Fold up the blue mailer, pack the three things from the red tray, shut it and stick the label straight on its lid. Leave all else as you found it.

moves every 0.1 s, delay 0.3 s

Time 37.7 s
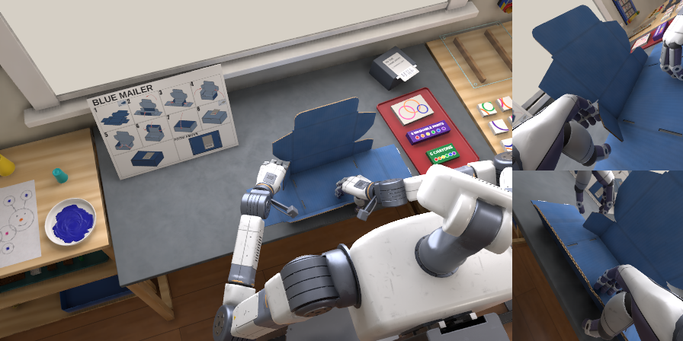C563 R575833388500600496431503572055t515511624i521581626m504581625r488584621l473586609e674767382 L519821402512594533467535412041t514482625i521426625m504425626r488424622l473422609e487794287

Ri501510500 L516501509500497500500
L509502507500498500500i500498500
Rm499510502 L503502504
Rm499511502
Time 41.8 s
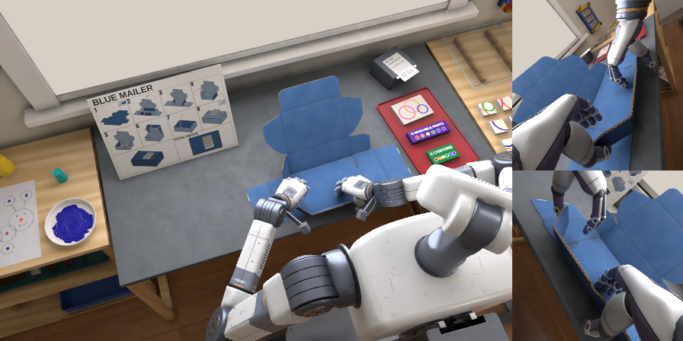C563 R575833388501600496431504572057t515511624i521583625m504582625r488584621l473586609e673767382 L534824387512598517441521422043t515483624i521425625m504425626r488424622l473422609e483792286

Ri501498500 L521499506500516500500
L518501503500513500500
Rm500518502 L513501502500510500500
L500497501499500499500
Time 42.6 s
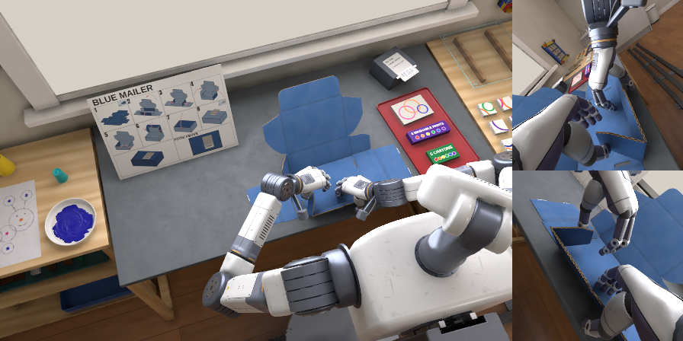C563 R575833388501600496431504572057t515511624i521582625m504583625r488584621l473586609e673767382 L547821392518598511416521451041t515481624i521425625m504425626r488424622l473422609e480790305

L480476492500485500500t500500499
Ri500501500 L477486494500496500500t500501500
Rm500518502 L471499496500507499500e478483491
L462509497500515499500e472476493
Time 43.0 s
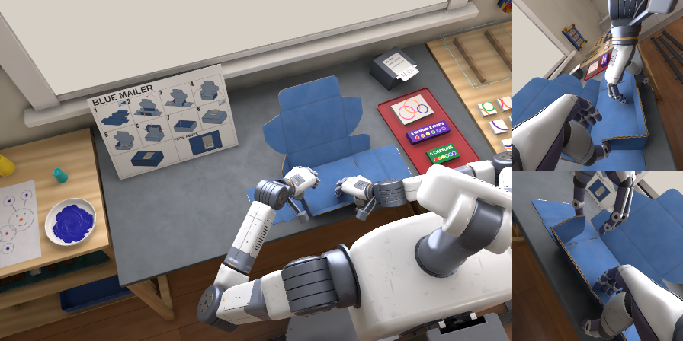C563 R575833388501600496431503572056t515511624i521581625m504583625r488584621l473586609e673767382 L538814389515598515430521431040t515480624i521425625m504425626r488424622l473422609e477789296

L455510496500518498500e473474495
L452510496501519498500e477477498
L453510496501519498500
L461508498501516498500
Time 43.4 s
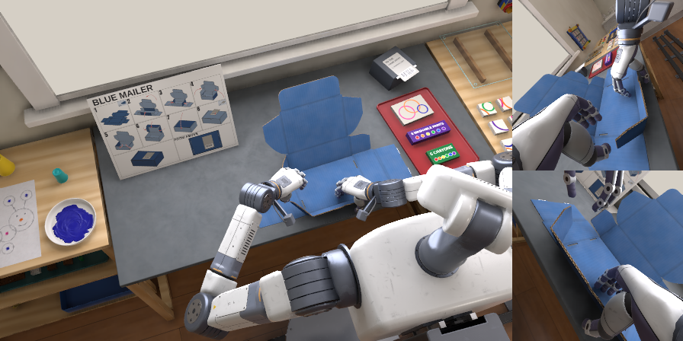C563 R575833388501600496431503572057t515511624i522582625m504583625r488584621l473586609e673767382 L527812386516598515427522435041t515481624i521425625m504425626r488424622l473422609e469783291

L470506499501513498500
L483504499
L493502501500503500500
hold
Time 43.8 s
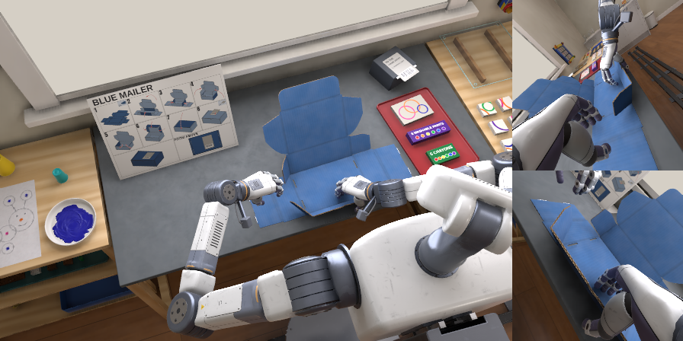C563 R575833388501600496431503572057t515511624i522582625m504583625r488584621l473586609e673767382 L509815384522597512414525455041t515481624i521425625m504425626r488424622l473422609e462775291

hold
L500502502
hold
hold
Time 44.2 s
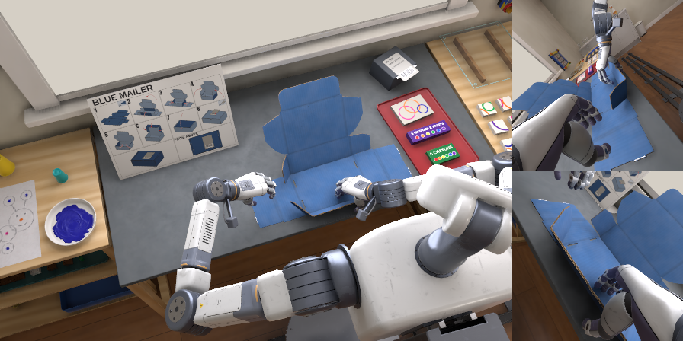C563 R575833388501600496431503572057t515511624i522582625m504583625r488584621l473586609e673767382 L505815384524596511412526462041t515481624i521425625m504425626r488424622l473422609e461774292

Lt500503501i499495501m500505498r500501499
Lt500513502i498485502m500518487r500514494l501506499
Lt500523500i496476500m501530467r501530477l504525491
Lt500526498i495476497m502525458r502532458l507539470
Lt500519497i496484497m502513464r504520455l505531457
Li498492498m501503484r502507471l503512463
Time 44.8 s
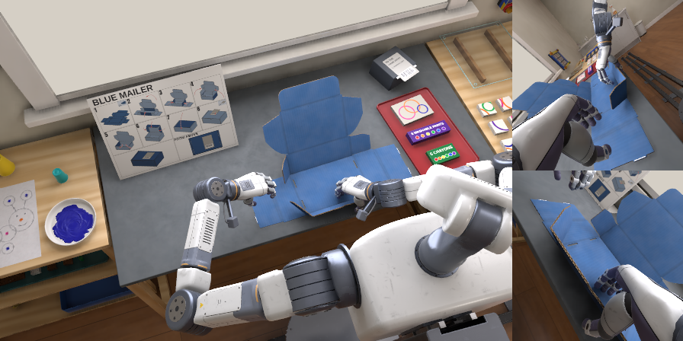C563 R575833388501600496431504572057t515511624i522582625m504583625r488584621l473586609e673767382 L505816384524597511412526461045t515485625i520419627m504431622r488428620l473424609e461774292

Lm500502493l501501481
Lm500500496r500500494l500499492
L499503502t500495501i499505502
L494513503499502500500t500489501i499512501
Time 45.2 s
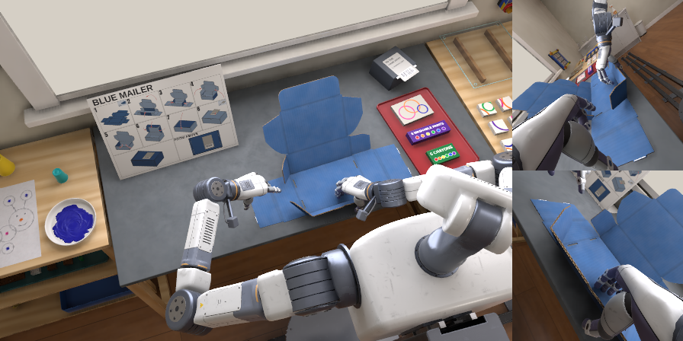C563 R575833388501600496431504572057t515511624i522582625m504583625r488584621l473586609e673767382 L505816384524597511412526461070t515511623i515395624m506456578r490460572l479462568e461774292

L489525504499505501500t500486501i500512501
L487534505499506501500t500488498i500512496
L490537505499506501500t500490492i500512488
L495534504t501488485i501513483
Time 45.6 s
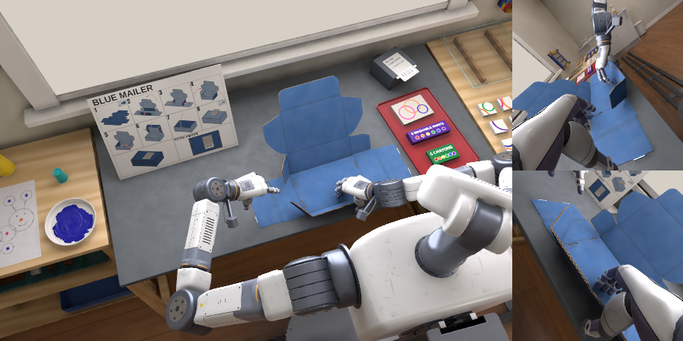C563 R575833388501600496431503572057t515511624i522582625m504583625r488584621l473586609e673767382 L504817384524597510411526462063t515507624i515400625m506456574r490460566l479461560e462775293

L499528503t501490485i501509487
Rm500517503 L501517502t500495491i501503493
L500507502t500497497i500501500
Lt500491498i501507499m500500498r500500498l500499498
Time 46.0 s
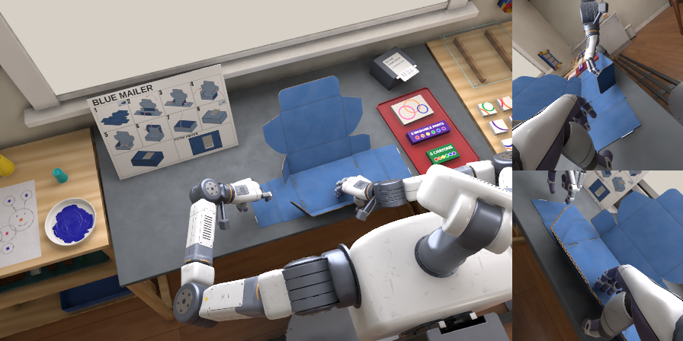C563 R575833388501600496431504572057t515511624i522582625m504583625r488584621l473586609e673767382 L500831385523597508408525469038t515491617i515419614m506456574r490460566l479461560e465779298

Lt500497500i501504499m500500499r500500499l500500499
Lt500492498i501508496m500500498r500500498l501500498
Lt500504499i499496500m500500502r500500501l501500501
L499501502500500500500i499495501
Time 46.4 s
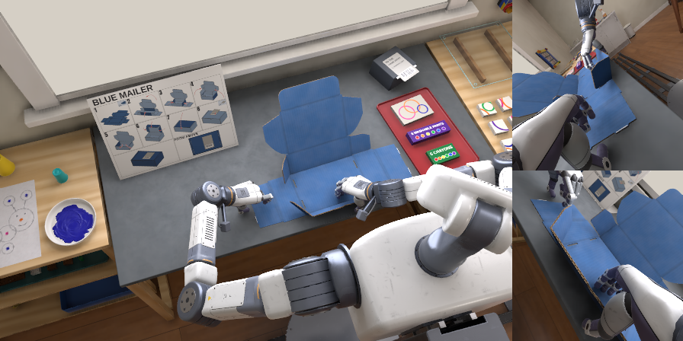C563 R575833388501600496431503572057t515511624i522582625m504583625r488584621l473586609e673767382 L501835385523597508408524468028t516483608i516424609m506456574r490460566l478461559e467780298

Lm500500502
hold
hold
hold
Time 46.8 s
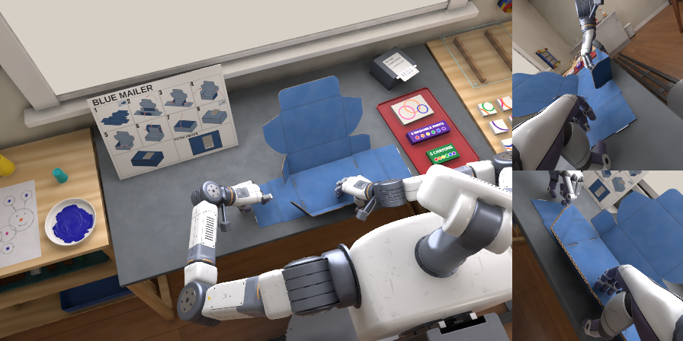C563 R575833388501600496431503572057t515511624i522582625m504583625r488584621l473586609e673767382 L501835385523597508408524469026t516481607i516425607m506456574r490460566l479461559e467780298

hold
Rm499518502
L500502501
L501506502
L503510503
L505508504
L507504504
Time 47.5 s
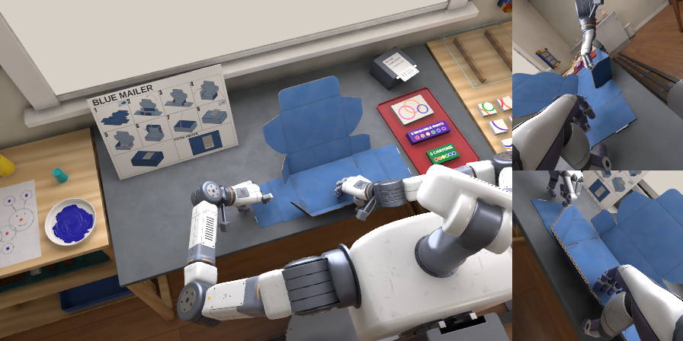C563 R575833388501600496431503572057t515511624i522582625m504583625r488584621l473586609e673767382 L501835385523597508408524469029t516484607i516423608m506456575r490460566l479461559e467780298

Rm500517502 L508504504
L507504503
L505504502
hold
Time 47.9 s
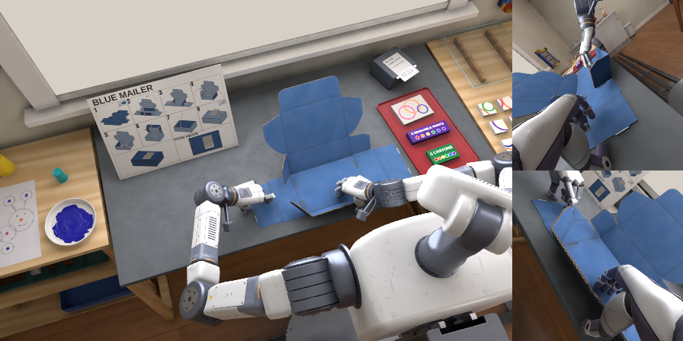C563 R575833388501600496431503572057t515511624i522582625m504583625r488584621l473586609e673767382 L503837386523597508408524468029t516483607i516423608m506456575r490460566l479461559e468781299

hold
L502500501501500496500
L501495501502500493500t501498500
L500491501503500489500
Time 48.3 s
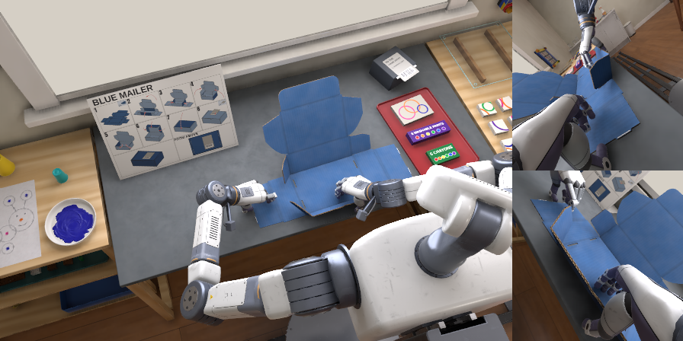C563 R575833388501600496431504572057t515511624i522582625m504583625r488584621l473586609e673767382 L504837386522597508408524468030t516484607i516423608m506456575r490460566l479461559e468782299

Ri499501500 L500489501504501487500
Rm501518502 L500489501505501485500t501497499
L501488501505500483500
L502488501505500483500t500497498
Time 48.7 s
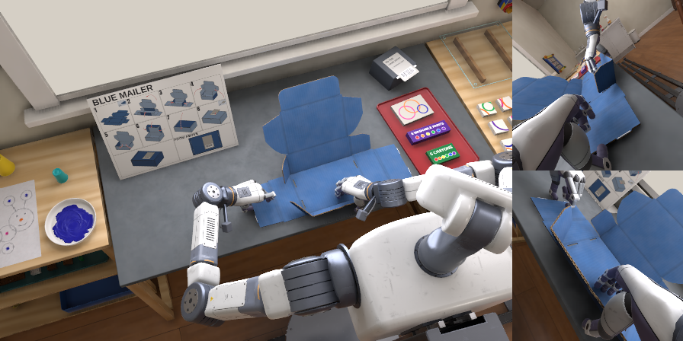C563 R575833388501600496431504572057t515511624i522582625m504583625r488584621l473586609e673767382 L504834386532594512411534469030t516485608i516423608m506456575r490460566l479461559e469782298

L502488501505500483500
L503489502506500483500
Ri500501500 L504490502506500482500
L505491502505501483500
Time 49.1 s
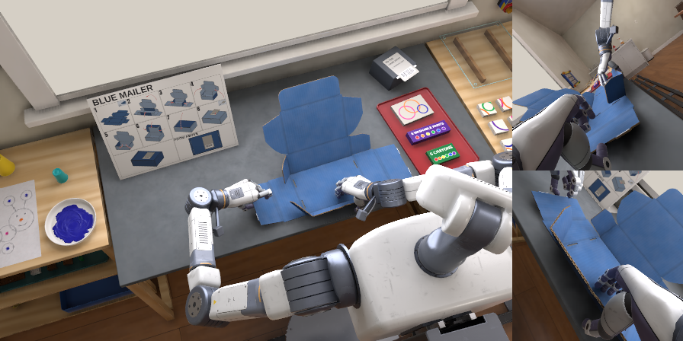C563 R575833388501600496431504572057t515511624i521583625m504583625r488584621l473586609e673767382 L504828386551584518420554473029t516483607i516423608m506456575r490460566l479461559e471784297

L505492502504501485500
L505493503504500487500
Rm500518503 L506494503503500489500t501501500
L508499504502501493500
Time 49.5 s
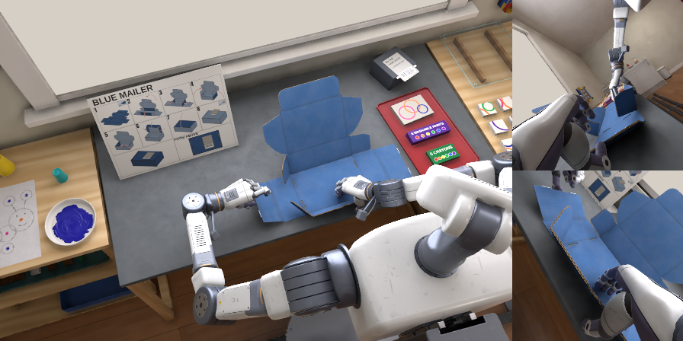C563 R575833388501600496431504572057t515511624i521583625m504583625r488584621l473586609e673767382 L505823387568569524435572478027t515482606i516423608m506456575r490460566l479461559e475788299

L509503504t501502501
L511506505499500501500
Ri500499500 L513507505498500503500t501503501
L516503506498500504500t501505501e499500498
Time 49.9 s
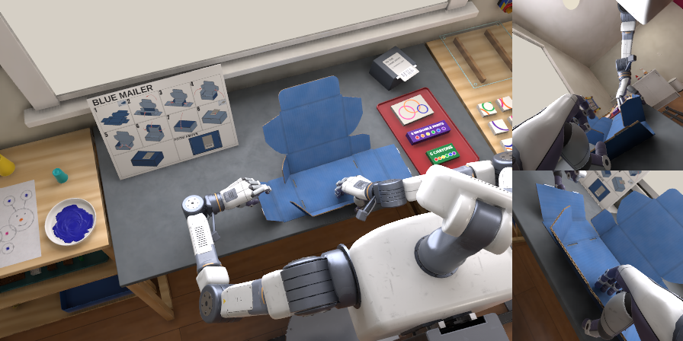C563 R575833388501600496431504572057t515511624i521583625m504583625r488584621l473586609e673767382 L507820387576559527444581481026t516481606i516423608m506456575r490460566l479461559e479790301

L518497507498501503500
L521490508497501503500t501508502
L522484508497500503500t501509502
Rm500517502 L523479509498500504500
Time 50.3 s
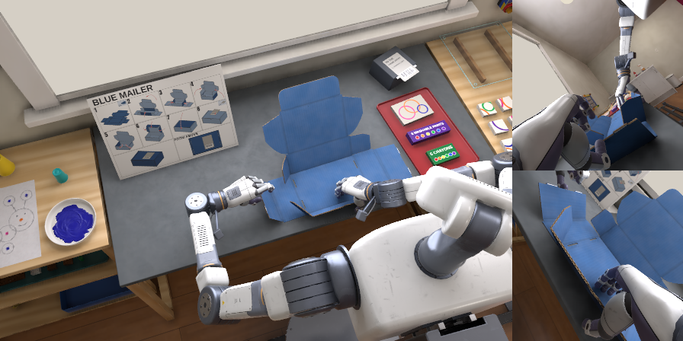C563 R575833388501600497431503573057t515511624i521583625m504583626r488584621l473586609e673767382 L509818388573564526440577480024t516479605i516423608m506456575r490460566l479461559e478789300

L525476509498500503500
L528476511499500502500
L530478512t500497499
L532482514t499496499
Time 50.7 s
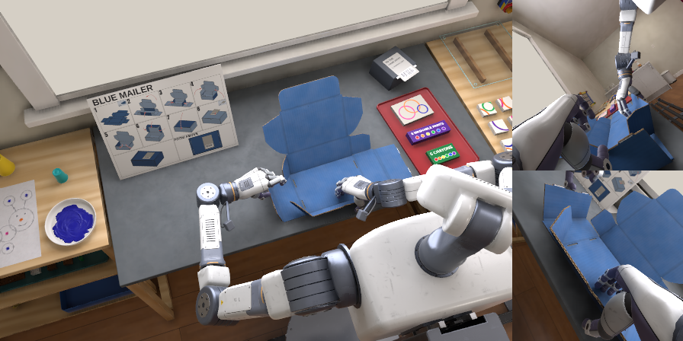C563 R575833388501600496431503572057t515511624i521583625m504583625r488584621l473586609e673767382 L518811391569569524435573478032t517487608i516423608m506456575r490460566l479461559e477789299

L535486514
L536491515e509505514
L533495514
L513497507
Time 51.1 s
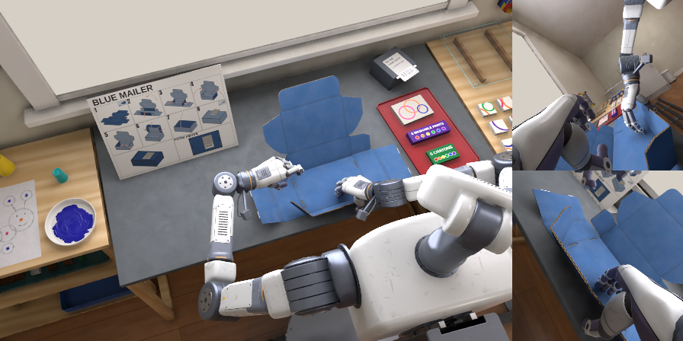C563 R575833388501600496431503572057t515511624i521583625m504583625r488584621l473586609e673767382 L531802395568570523434572478030t516484607i516423608m506456575r490460566l479461559e478789301

L490497498
R501510501 L469497492
L460497488
L455497487
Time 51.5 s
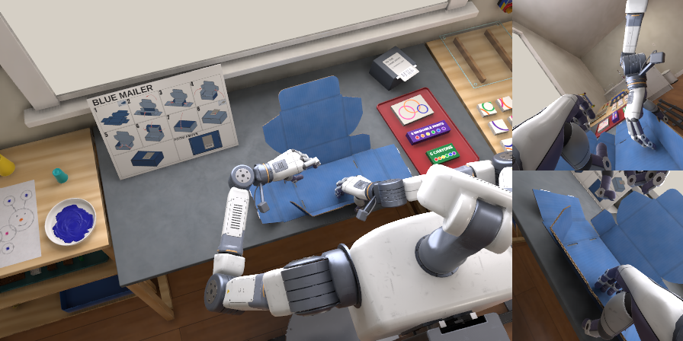C563 R575833388501600496431503572057t515511624i521583625m504583625r488584621l473586609e673767382 L540800399568570523434572478029t516484607i516423608m506456575r490460566l479461559e481791306

L455497487
Rm500517502 L461495489499500501500
L467493491e483486491
L471491492499501502500
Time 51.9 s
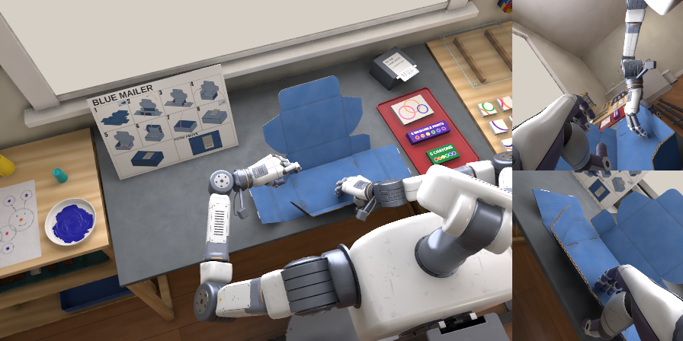C563 R575833388501600496431503572057t515511624i521583625m504583625r488584621l473586609e673767382 L524798393568569524434572478029t516484607i516423608m506456575r490460566l479461559e475788300

L473491493499500502500
L483495496499500502500
L493499500
hold
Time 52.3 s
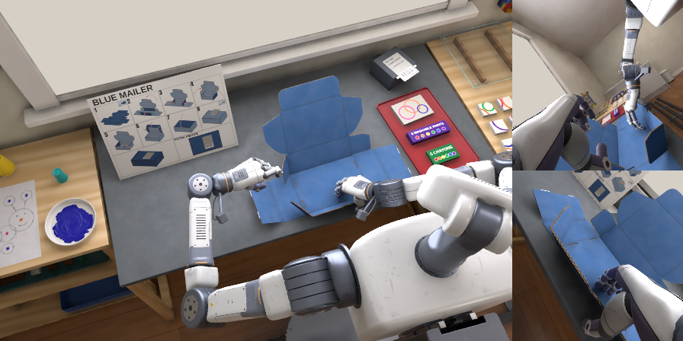C563 R575833388501600496431503572057t515511624i521583625m504583625r488584621l473586609e673767382 L511794388566571523433570477029t516484607i516423608m506456575r490460566l479461559e469782296

hold
hold
Rm500518502 L497511501498500504500
L495522501497500508500
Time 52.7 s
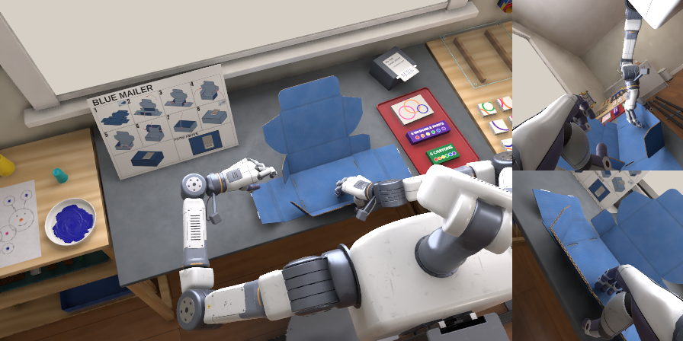C563 R575833388501600496431503572057t515511624i521583625m504583625r488584621l473586609e673767382 L508793388565572523432569477029t516484607i516423608m506456575r490460566l479461559e467780295

Rt499500500 L493532500495500513500
L492536499494500515500
L491539499494500517500
L491540499494500517500
L492540499494500517500
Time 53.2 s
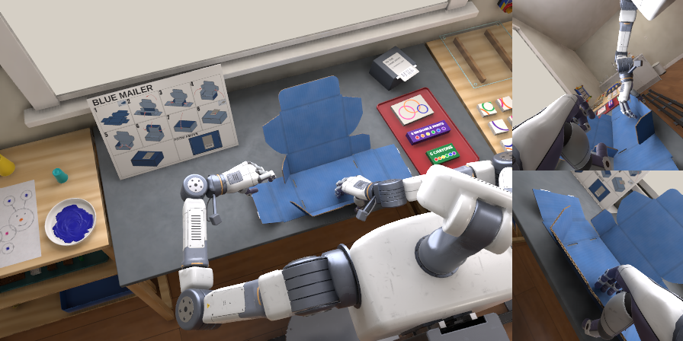C563 R575833388501600496431503572057t515511624i521583625m504583625r488584621l473586609e673767382 L507800387558579520425561474029t516484607i516423608m506456575r490460566l479461559e466779295

L492539499495500516500
L494538500495500514500
L496536501496500511500
Rt501500500 L499532502
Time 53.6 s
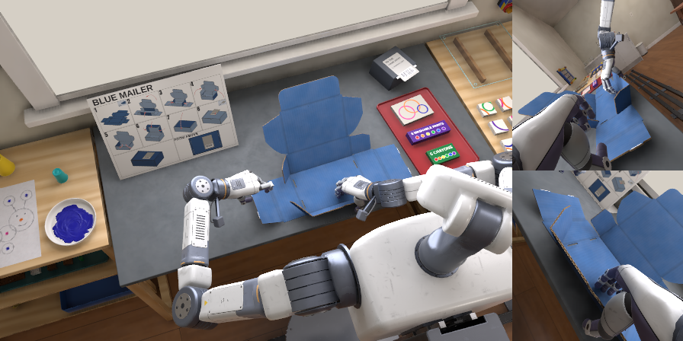C563 R575833388501600496431503572057t514511624i521583625m504583625r488584621l473586609e673767382 L503817385538592513413540470029t516484607i516423608m506456575r490460566l479461559e464778296

L501527502
L502521502
L503515503500500501500
L506509504
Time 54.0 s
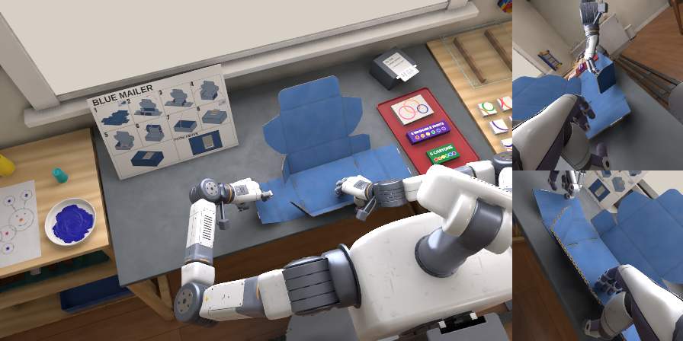C563 R575833388501600496431503572057t515511624i521583625m504583625r488584621l473586609e673767382 L500831385523597508408525469029t516484607i516423608m506456575r490460566l479461559e466779298

L507504505
L508503504
L508503504
Rm500517502
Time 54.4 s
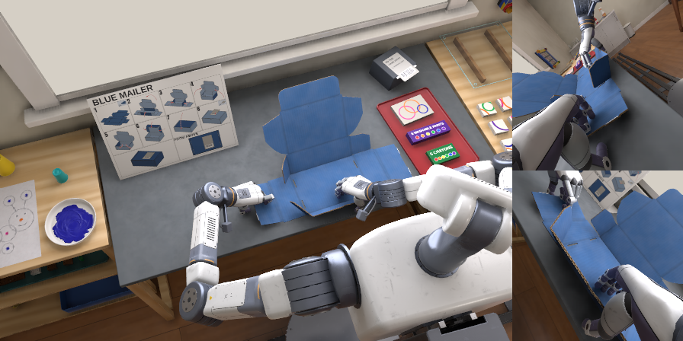C563 R575833388501600496431503572057t515511624i521583625m504583625r488584621l473586609e673767382 L502837385522597508408524469029t516483607i516423608m506456575r490460566l479461559e468781299

hold
hold
L501499502500500496500
L501495502502500493500
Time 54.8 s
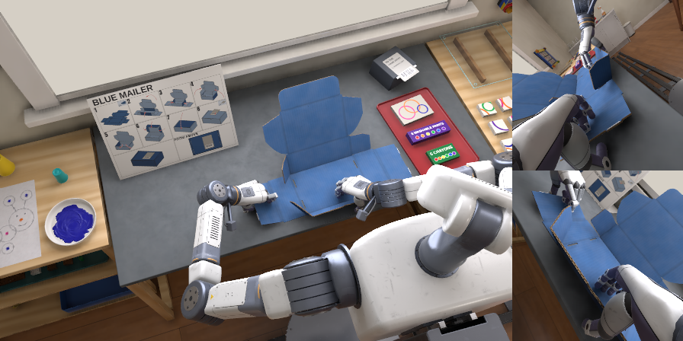C563 R575833388501600496431503572057t515511624i521583625m504583625r488584621l473586609e673767382 L504837386522597508408523469029t516483607i516423608m506456575r490460566l479461559e469782299

L500491502503500489500
Ri500501500 L499489501504500487500
L498488501505500485500e503502497
Rt499500500 L499488501505500484500
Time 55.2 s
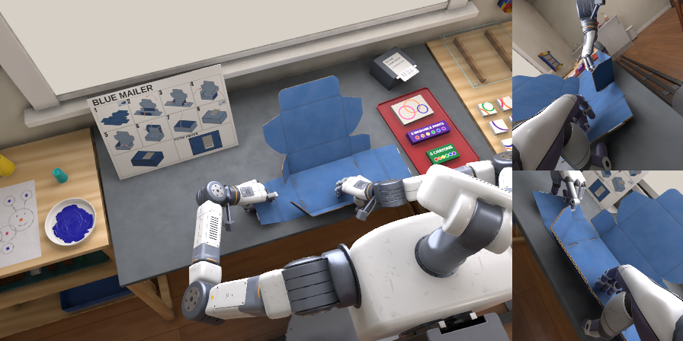C563 R575833388501600496431503572057t515511624i521582625m504583625r488584621l473586609e673767382 L505835387528596510410529469029t516483607i516423608m506456575r490460566l479461559e469782299

Ri501501500 L499488501505500483500
L500488502505500483500
L500489502505500484500
L500490502505500484500
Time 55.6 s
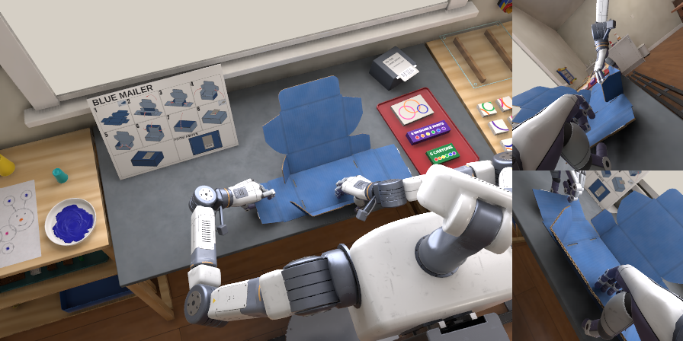C563 R575833388501600496431503572057t515511624i521583625m504583625r488584621l473586609e673767382 L506829387547587516418550472029t516483607i516423608m506456575r490460566l479461559e471784298

L501491502505500484500
L502491503505500485500
Ri499500500 L503492503504500488500
L503493503503500490500
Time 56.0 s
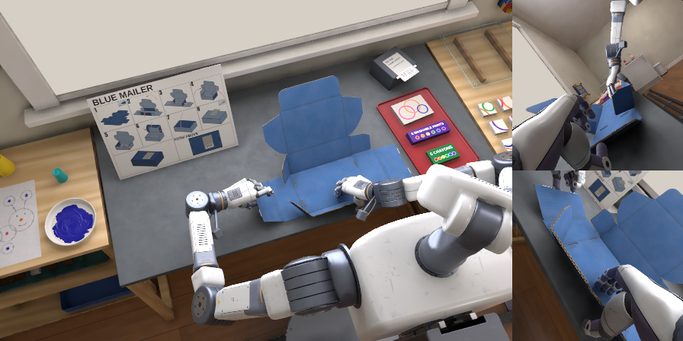C563 R575833388501600496431503572058t515511624i522583625m504583625r488584621l473586609e673767382 L507824387565572523432569477029t516484607i516423608m506456575r490460566l479461559e474787298

L504498503
Rt501500500 L505503504
L507505505499500502500
L508505505499500503500
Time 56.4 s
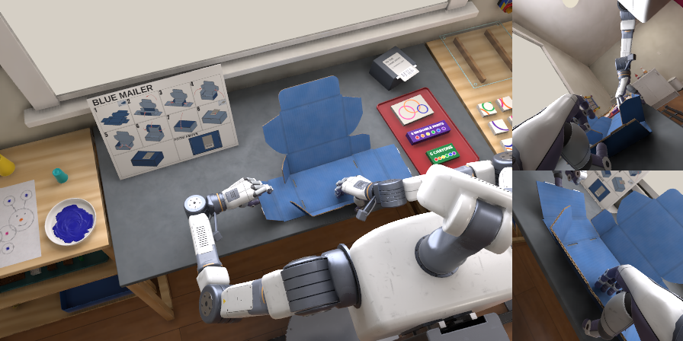C563 R575833388501600496431503572058t515511624i521583625m504583625r488584621l473586609e673767382 L508820387576559527444581481029t516484607i516423608m506456575r490460566l479461559e478789300

L508498504498500504500
Ri500499501 L508490504498500505500
Rt500501500 L510482506498500505500e491494494
L514477507498500505500
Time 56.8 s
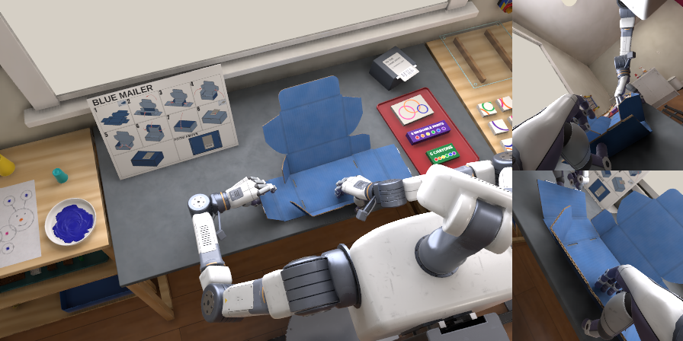C563 R575833388501600496431503572058t515510624i521583625m504583625r488584621l473586609e673767382 L511821389575561526442579480029t516484607i516423608m506456575r490460566l479461559e480790301

L519474508498500504500
Rt499501500 L523474509499500504500
L527476511
Rm500515502 L530478513t501499499
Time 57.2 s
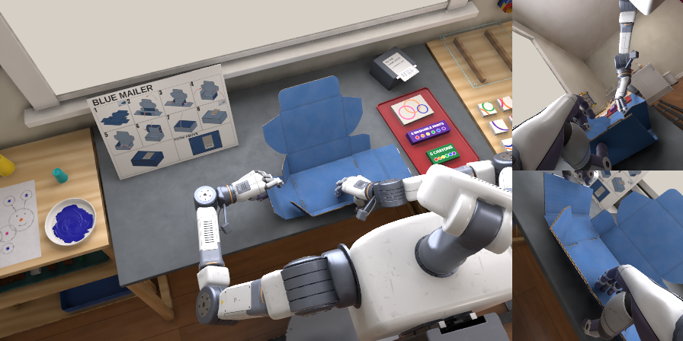C563 R575833388501600496431503572057t516511624i521582626m504584625r488584621l473586609e673767382 L516813390570567524436574478029t516484607i516423608m506456575r490460566l479461559e477788299

Ri501500499m500514502 L534482514499500500500
Rm500513502 L535486514
L536492514
Rt500500499i500501500m500513503 L533495514e510506513
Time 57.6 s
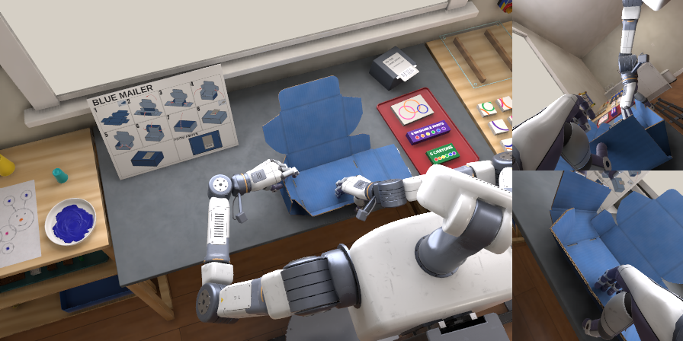C563 R575833388501600496431503572058t515511624i521582626m504585625r488584621l473586609e673767382 L527804394568570524434572478029t516483607i516423608m506456575r490460566l479461559e477788300

Rm500512503 L514497507t499500500e503502506
L491498499e494497496
Rt500499500m500512503 L470497492t499501500e487493488
Rm500511503 L460496488e484490485
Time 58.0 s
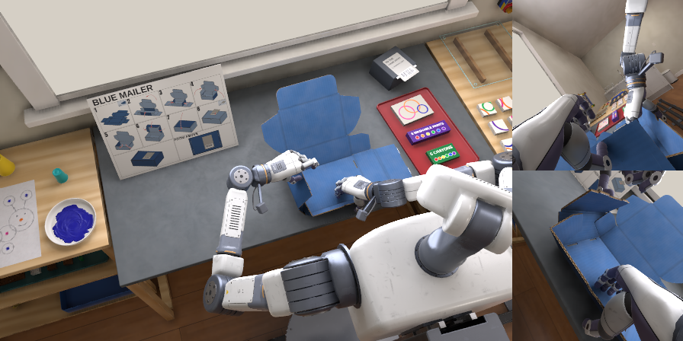C563 R575833388501600497431503572057t515511624i522583625m504585625r488584621l473586609e673767382 L541800399568570523434572477028t517483606i516423608m506456575r490460566l479461559e481791306

Rt500500501 L455497486e483488484
L455497487e483488485
L461495489e484488488
L468492491499500501500
